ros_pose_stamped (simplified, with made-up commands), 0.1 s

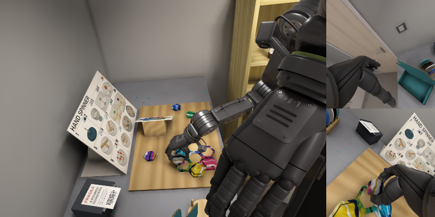R 393 -385 61, 0 -1 -100, 73 -68 0, 42, tips 13 11 105, 20 66 106, 5 66 105, -8 36 47, -18 35 43. L 567 5 519, 0 0 -100, -100 0 0, 81, tips 13 10 103, 18 -89 104, 3 -90 105, -11 -90 102, -24 -88 86. Base. Camera 708 84 749, -40 -68 -61, -82 57 -10
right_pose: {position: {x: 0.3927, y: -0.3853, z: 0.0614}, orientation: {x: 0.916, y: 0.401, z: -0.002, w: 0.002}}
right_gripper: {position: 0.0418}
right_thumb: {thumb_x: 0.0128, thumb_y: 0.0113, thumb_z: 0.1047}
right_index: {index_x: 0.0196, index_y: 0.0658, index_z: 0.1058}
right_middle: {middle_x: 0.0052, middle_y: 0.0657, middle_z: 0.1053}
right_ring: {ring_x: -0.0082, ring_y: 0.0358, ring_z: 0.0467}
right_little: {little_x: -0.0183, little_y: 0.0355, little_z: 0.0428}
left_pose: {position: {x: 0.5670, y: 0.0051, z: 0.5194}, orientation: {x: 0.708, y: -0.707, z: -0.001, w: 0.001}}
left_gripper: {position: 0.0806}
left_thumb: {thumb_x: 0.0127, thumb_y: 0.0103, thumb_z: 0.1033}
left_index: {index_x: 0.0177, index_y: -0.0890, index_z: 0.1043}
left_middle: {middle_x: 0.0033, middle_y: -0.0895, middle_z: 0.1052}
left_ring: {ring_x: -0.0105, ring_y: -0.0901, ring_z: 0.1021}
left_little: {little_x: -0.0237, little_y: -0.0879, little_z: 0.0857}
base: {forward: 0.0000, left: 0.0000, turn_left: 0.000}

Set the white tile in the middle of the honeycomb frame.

right_pose: {position: {x: 0.3649, y: -0.3805, z: 0.0605}, orientation: {x: 0.865, y: 0.502, z: 0.000, w: -0.002}}
right_gripper: {position: 0.0268}
right_thumb: {thumb_x: 0.0136, thumb_y: 0.0215, thumb_z: 0.1037}
right_index: {index_x: 0.0191, index_y: 0.0598, index_z: 0.1047}
right_middle: {middle_x: 0.0051, middle_y: 0.0609, middle_z: 0.1043}
right_ring: {ring_x: -0.0085, ring_y: 0.0352, ring_z: 0.0472}
right_little: {little_x: -0.0180, little_y: 0.0355, little_z: 0.0430}
left_pose: {position: {x: 0.5670, y: 0.0053, z: 0.5195}, orientation: {x: 0.708, y: -0.707, z: -0.001, w: 0.001}}
base: {forward: 0.0000, left: 0.0001, turn_left: 0.000}
